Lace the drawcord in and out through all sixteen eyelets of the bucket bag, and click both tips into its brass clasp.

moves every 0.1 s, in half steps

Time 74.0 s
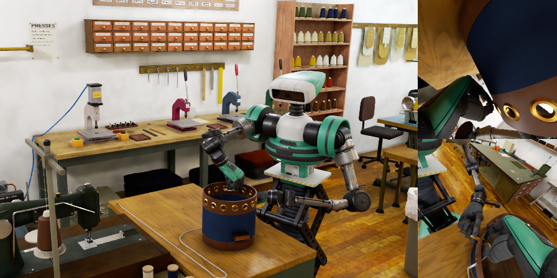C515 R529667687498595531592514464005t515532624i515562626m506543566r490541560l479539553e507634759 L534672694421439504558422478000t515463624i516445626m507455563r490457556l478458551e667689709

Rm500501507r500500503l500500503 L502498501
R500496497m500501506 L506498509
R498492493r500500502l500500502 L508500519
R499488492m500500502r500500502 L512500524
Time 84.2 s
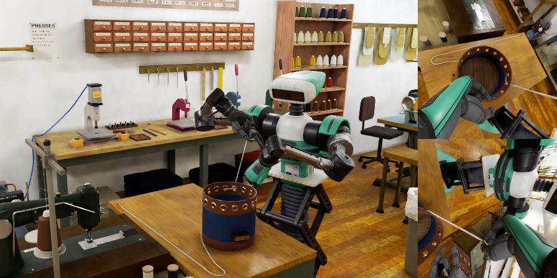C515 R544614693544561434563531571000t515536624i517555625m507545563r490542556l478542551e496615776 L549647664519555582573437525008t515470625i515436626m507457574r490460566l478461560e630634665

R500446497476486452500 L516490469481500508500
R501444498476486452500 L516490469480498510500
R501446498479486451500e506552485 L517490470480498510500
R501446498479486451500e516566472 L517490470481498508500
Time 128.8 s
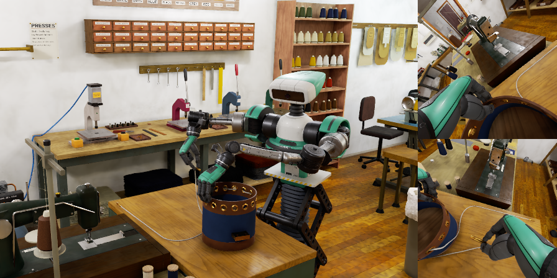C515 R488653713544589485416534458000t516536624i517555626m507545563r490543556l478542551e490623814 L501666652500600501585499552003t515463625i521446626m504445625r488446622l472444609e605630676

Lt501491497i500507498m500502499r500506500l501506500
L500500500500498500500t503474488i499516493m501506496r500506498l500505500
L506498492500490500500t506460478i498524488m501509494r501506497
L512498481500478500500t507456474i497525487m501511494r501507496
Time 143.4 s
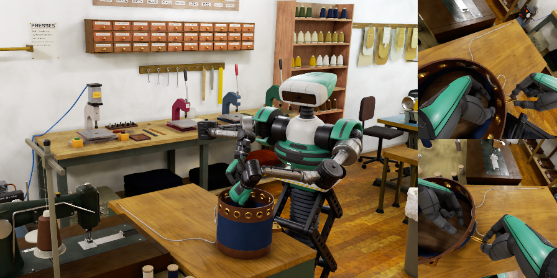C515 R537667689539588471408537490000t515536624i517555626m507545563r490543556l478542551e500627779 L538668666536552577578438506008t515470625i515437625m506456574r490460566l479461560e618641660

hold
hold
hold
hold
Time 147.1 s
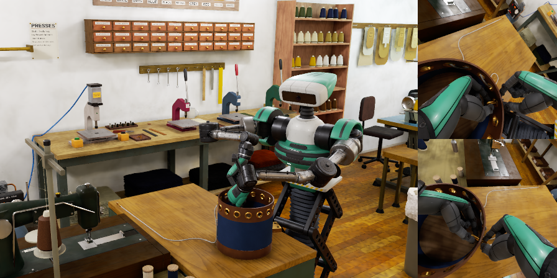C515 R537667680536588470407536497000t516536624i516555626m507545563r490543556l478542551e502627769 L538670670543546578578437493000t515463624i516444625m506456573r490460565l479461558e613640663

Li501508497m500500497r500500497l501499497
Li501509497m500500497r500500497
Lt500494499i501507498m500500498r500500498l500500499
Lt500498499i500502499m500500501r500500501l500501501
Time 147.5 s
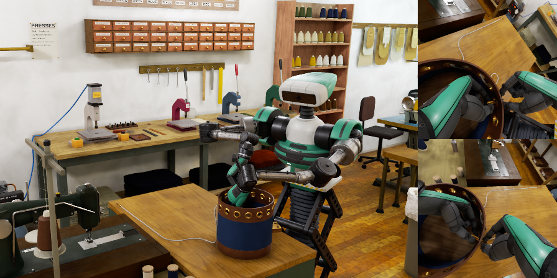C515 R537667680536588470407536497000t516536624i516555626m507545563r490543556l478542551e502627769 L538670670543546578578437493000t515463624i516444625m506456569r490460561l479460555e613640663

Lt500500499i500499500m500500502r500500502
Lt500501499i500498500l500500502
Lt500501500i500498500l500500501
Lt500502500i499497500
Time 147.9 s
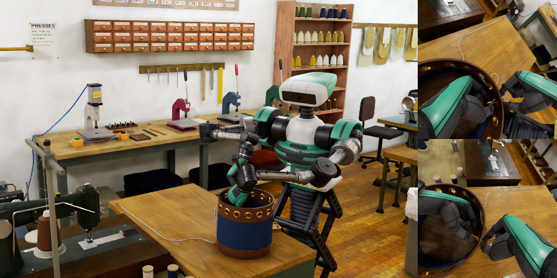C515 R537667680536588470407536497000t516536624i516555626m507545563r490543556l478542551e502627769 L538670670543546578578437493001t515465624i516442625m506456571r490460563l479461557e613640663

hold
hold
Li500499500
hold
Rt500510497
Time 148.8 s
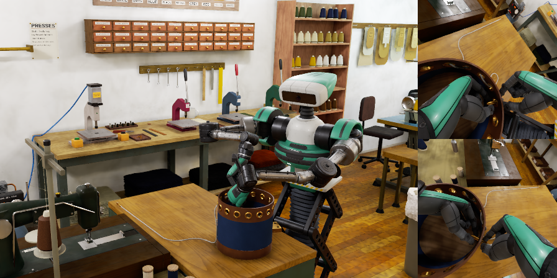C515 R537667680536588470407536497000t516537624i516555626m507545563r490543556l478542551e502627769 L538670670543546578578437493000t515465624i516443625m506456574r490460566l479461560e613640663

Lt500502500i501504500
L500500500t500498499i500503499
Lt501493498i501507497m500500498r500499498l500500498
Lt501486496i501509496m500500497r500500497l501500497
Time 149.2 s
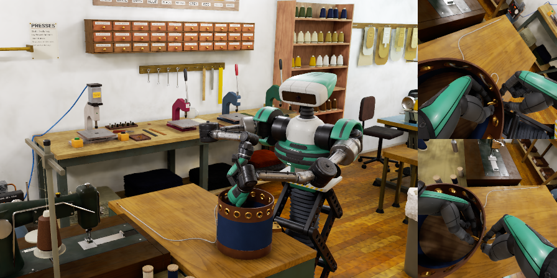C515 R537667680536588470407536497000t515537624i516555626m507545563r490543556l478542551e502627769 L538670670543546578578437493000t515465624i516445625m506456574r490460566l478461559e613641663

hold
Li502509497m500500497r500500497l501499497
Lt501490497m500500497r500500497
Lm500500497l501500498
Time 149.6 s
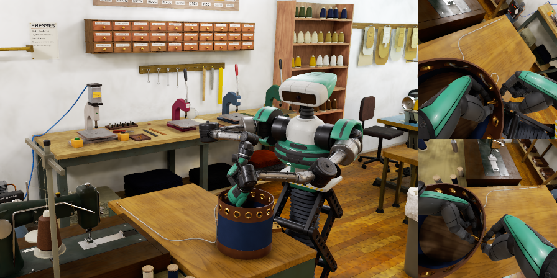C515 R537667680536588470407536497000t515536624i516555626m507545563r490543556l478542551e502627769 L538670670543546578578437493000t515463624i517444625m507456569r491460561l479460555e613641663

Li501510496m500500497r500500497l500500498
hold
Lm500500497r499500497l500500498
hold
Lm500500497r500499498l500499498
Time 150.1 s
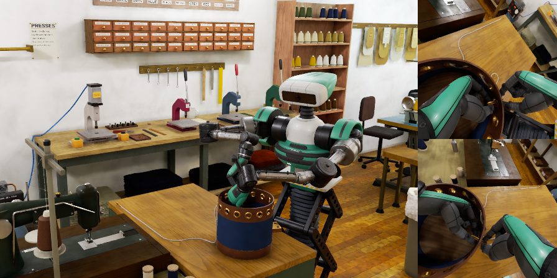C515 R537667680536588470407536497000t516536624i516555626m507545563r490543556l478542551e502627769 L538670670543546578578437493000t515463624i516445625m507456566r490460558l479460553e613641663

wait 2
Rt500505498i501494498 Lm500499498r499499499l500499499
Rt499500500i500499500
Rt500499500i500501500
Rt500498500i500502500 Lr500498499
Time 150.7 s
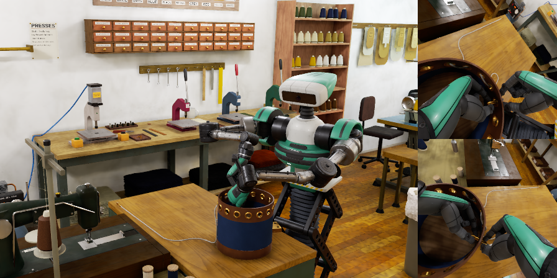C515 R537667680536588470407536497001t515535624i516557626m507545563r490543556l478542551e502627769 L538670670543546578578437493000t515463624i516445625m507455562r490459556l478459551e613641663

Rt500498500i500502500
Rt500497500i500503500
Rt500497500i499503500
Rt500498500i499504499m500498503r500498504l500499503
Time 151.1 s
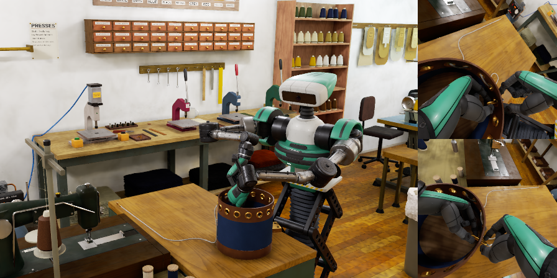C515 R537667680536588470407536497006t515532624i516559626m507545563r490543556l478542551e502627769 L538670670543546578578437493000t515463624i516445625m507455562r490457556l478459551e613641663

Rt500501500m500498505
Rt500501500m500499508r500498507l501498506
Ri500501500r500500504l500499504
Rm500500504r500500504l500500503
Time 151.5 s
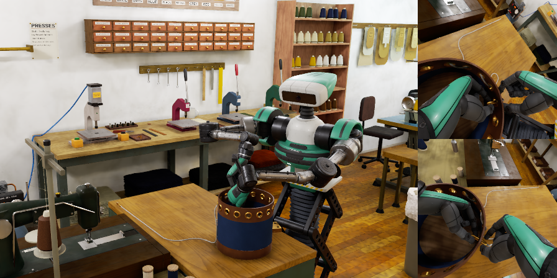C515 R537667680536588470407536497005t515532624i515562625m507543570r490541562l479540556e502627769 L538670670543546578578437493000t515463624i516445625m507455562r490457556l478459551e613641663

R499496502m500500502l500500502 L499498494
R498494506i500499500m499500502r500500502 L499498484
R498492509m499500502r500500502 L501498476
R497490510l500500501 L501496473
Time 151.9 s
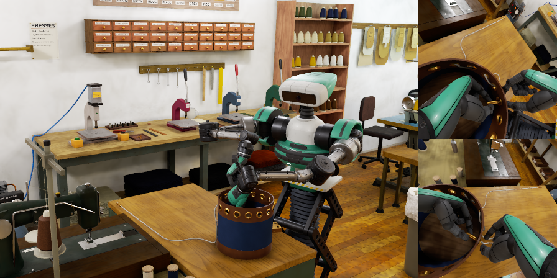C515 R537666681536588470407537497005t515532624i516562626m506543573r490541564l478540558e502627770 L538670667544545578578438493000t515463624i516445625m507455562r490457556l478459551e611638664

R496488509r500499501 L501494473
R496488509r500499501 L501492476
R494486508m500501501l501500501 L501494476
R495486506l501499501 L500496477
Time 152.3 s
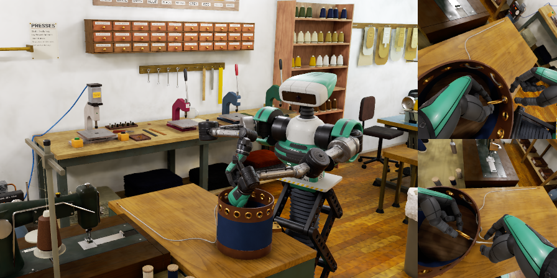C515 R536663683536588470407536497005t515532624i516561625m506543574r490540566l479540559e501626772 L538669661543545578578438493000t515463624i516445625m507455562r490457556l478459551e606632667

R496490505 L502498484e465460533
Le484480515
hold
hold
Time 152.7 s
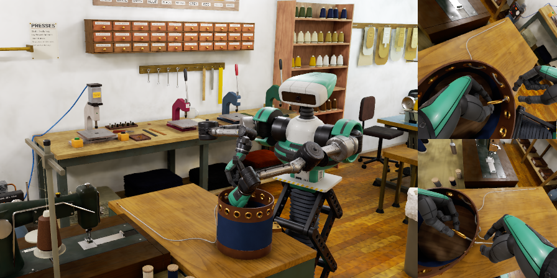C515 R535663683536588470407537497005t515532624i516561625m506544575r490540566l479539560e501626772 L538669659543546578578438493000t515463624i516445625m507455562r490457556l478459551e601626672

hold
hold
L501496496496500499500e494490508
L500490490492500501500e488478516
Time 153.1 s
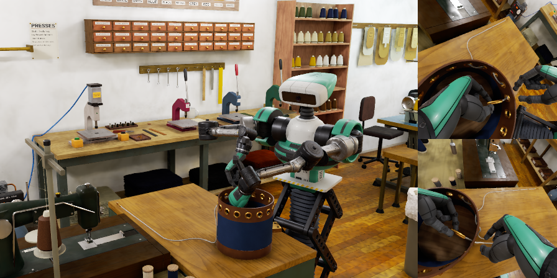C515 R535663683536588470407537497005t515532624i516561625m506544575r490540566l479539560e501626772 L539668659544547577578437494000t515463624i516445625m507455562r490457556l478459551e601626672

L498486489489500502500e485474519
L497486490487500500500e487478518
L499492492490500500500
R500498500 L498494493493500500500t502489497
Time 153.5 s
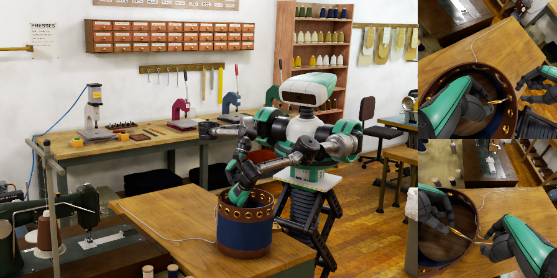C515 R535663683536588470407537497005t515532624i516561625m506544575r490540566l479539560e501626772 L538666656543553573578437499000t515463624i516445625m507455562r490457556l478459551e598621675

hold
hold
hold
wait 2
L498498499497500500500
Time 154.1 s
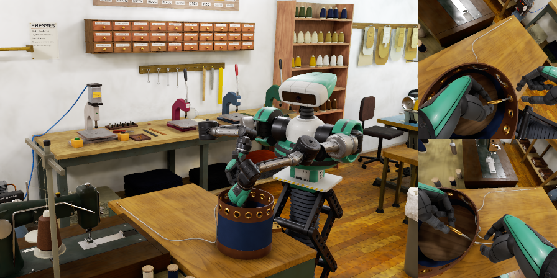C515 R535663683536588470407536497005t515532624i516561625m506544575r490540566l479539560e501626772 L538666656543554572578437500000t515463624i516444625m507455562r490457556l478459551e598621675

L496496495
L495492494493500500500
L498492493491498498500e522514471
L495490496490498500500e531516466
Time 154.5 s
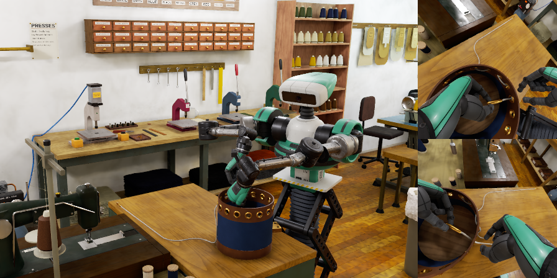C515 R535663683536588470407537497005t515532624i516561625m506544575r490540566l479539560e501626772 L537665655544557570577437503000t515463624i516444625m507455562r490457556l478459551e601623671

L500490497490498500500
L504494501490500500500
L508492503492498501500
L506494505492498501500
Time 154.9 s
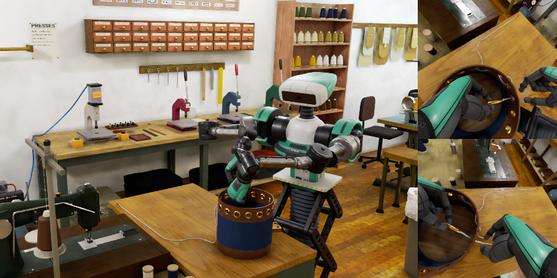C515 R535663683536588470407537497005t515532624i516561625m506544575r490540566l479539560e501626772 L537664655543561566578437508000t515463624i516444625m507455562r490457556l478459551e609627664

L506496505
hold
hold
hold
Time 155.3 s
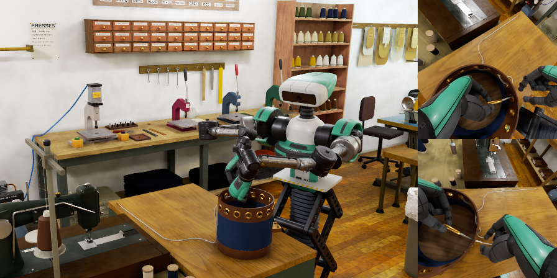C515 R535663683536588470407537497005t515532624i516561625m506544575r490540566l479539560e501626772 L538663655542563565578438510000t515463624i516444625m507455562r490457556l478459551e612628662

hold
R502490497502492501500t500498500i500502500 L506500502504492498500
R502478491503482502500 L512500504508480496500
R505468484504468505500 L518494509515468496500
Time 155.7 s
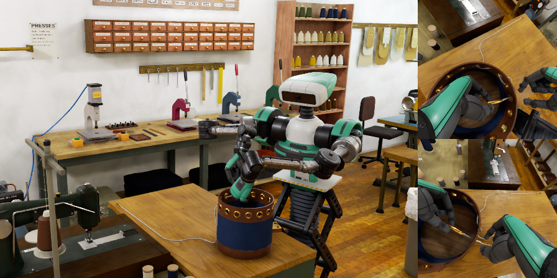C515 R535660682537589474407536489007t515531624i516562625m506544575r490540566l479539560e501625771 L539663656537560571575436515000t515463624i516444625m507455562r490457556l478459551e615630660

R507462478505456506500 L522486514522458494500
R507460475505452506500e505476484 L524482518523452493500
R507462475505450506500 L526480522524450491500
R508462476504448508500 L526480525524450491500e579534475
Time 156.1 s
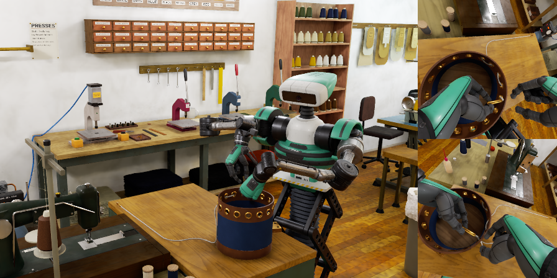C515 R537652677539592492415532458008t515531624i516563625m506544575r490540566l479539560e502621767 L543659661511545588564429528000t515463624i516444625m507455562r490457556l478459551e630639653

R510466477504448508500 L527482523524450491500
R510468477502450507500 L527482523526452492500
R510472480502456507500 L526480522525458494500
R510488487501468506500 L518486519516470495500
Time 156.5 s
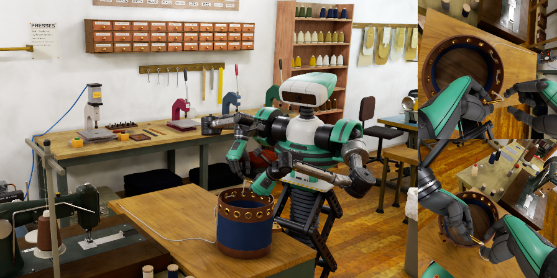C515 R539646673534594507433530432008t515531624i516563625m506544575r490540566l479539560e504618762 L548654666483530594549420535000t515463624i516444625m507455562r490457556l478459551e646645650

R509504494500482503500 L510492510510482497500
R510518500500492500500
R509526502 L499498502
R506520502
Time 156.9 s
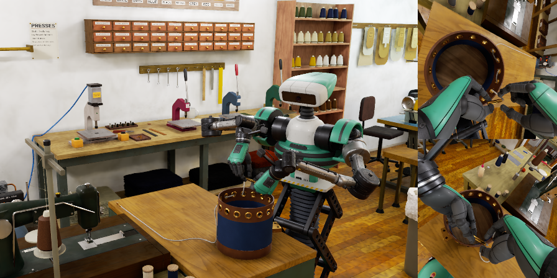C515 R541650673533594509437529428008t515531624i516563625m506544575r490540566l479539560e504620761 L548654667478528594547419535000t515463624i516444625m507455562r490457556l478459551e650646650

hold
hold
hold
R500500503t500504500i500495500
L500500500
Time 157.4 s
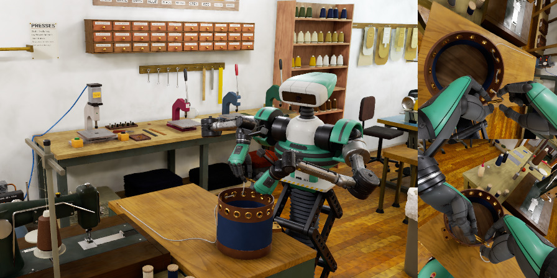C515 R541650673533594509436529429007t515531624i516562626m506544575r490540566l479539560e504620762 L548654667478528594547419535000t515463624i516444625m507455562r490457556l478459551e650646650

Rt500504500i500495500
Rt500504500i501495500
R500500500i501495500
Rt500504500i501494500
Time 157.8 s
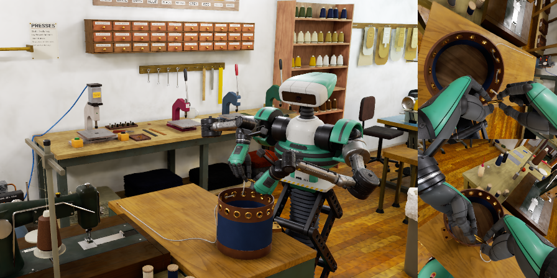C515 R541650674533594509436529429000t515535624i516556626m506544575r490540566l479539560e504620762 L548654667478528594547419535000t515463624i516444625m507455562r490457556l478459551e650646650

Rt500502499i500496498
Rt500507498i501493497m500500497r500500498l500500498
Rt501510496i502490495r500500497
Rm500500497l501500497
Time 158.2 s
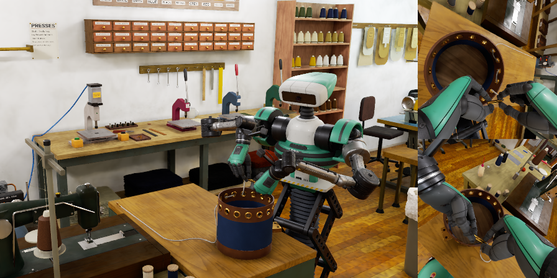C515 R541650674533594509436529429000t515536624i517555625m506544572r490540564l479539558e504620762 L548654667478528594547419535000t515463624i516444625m507455562r490457556l478459551e650646650

Rt501510497m500500497r500500497l501501497
Ri501490497m500500497r500500497
Rm500500497l500500498 Lt501492497i501507498
Rm500500497r500500497l500500498 Lt500497499i500502499
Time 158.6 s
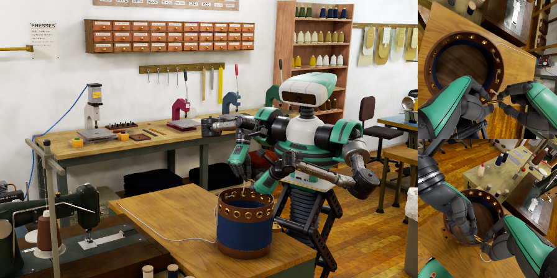C515 R541650674533594509436529429000t516536624i516555626m506544569r491540561l479540555e504620762 L548654667478528594547419535000t515463624i516444625m507455562r490457556l478459551e650646650

Lt500501500i500499500
Rm500500497r500500497l500501498 Lt500502500i500499500
Lt500502500i500499500
Rm500500497r499501498l500501498 Lt501502500i500498500
